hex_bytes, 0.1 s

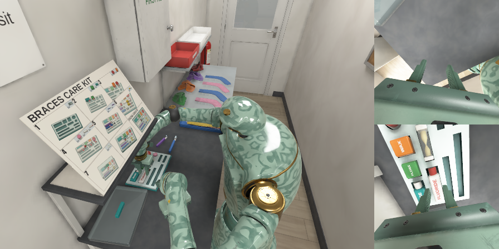R -228 839 692, 0 100 1, 97 0 -25, 30. L -40 764 411, 2 100 2, 84 -2 53, 50. Base. Camera 887, 0 60 80, 100 0 0

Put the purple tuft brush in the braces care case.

8A97F98037FD7E881FB938008008008008008008B5800800800
